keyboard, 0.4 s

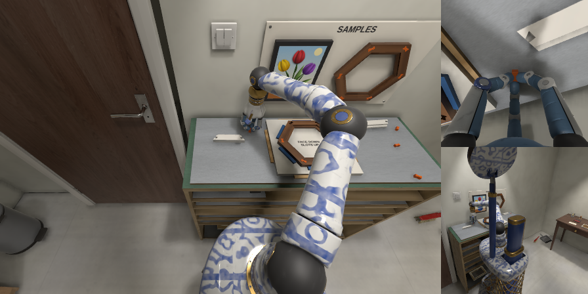R 140 623 606, 0 100 0, -59 0 81, 5, tips 0 -10 147, 10 6 146, -8 5 146. Base. Head 0 52. Camera 662, 0 78 62, 100 0 0

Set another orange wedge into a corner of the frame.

> d42 r53 w5 e7 l1 x5
